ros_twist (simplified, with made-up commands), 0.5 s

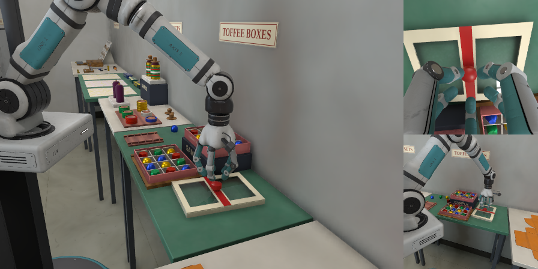R 623 -12 76, 0 -1 -100, -83 56 0, 44, tips 0 -30 147, 28 -9 146, 18 24 146, -18 24 146, -28 -9 146. Base. Camera 631 -783 473, -6 94 -34, 100 8 3

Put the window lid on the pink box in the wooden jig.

twist: {linear: {x: 0.009, y: -0.003, z: -0.003}, angular: {x: 0.01, y: 0.01, z: 0.07}}
gripper: {position: 0.044}
thumb: {thumb_x: 0.000, thumb_y: 0.000, thumb_z: 0.000}
index: {index_x: 0.000, index_y: 0.000, index_z: 0.000}
middle: {middle_x: 0.000, middle_y: 0.000, middle_z: 0.000}
ring: {ring_x: 0.000, ring_y: 0.000, ring_z: 0.000}
little: {little_x: 0.000, little_y: 0.000, little_z: 0.000}
cmd_vel: {linear: {x: 0.000, y: 0.000}, angular: {z: 0.000}}
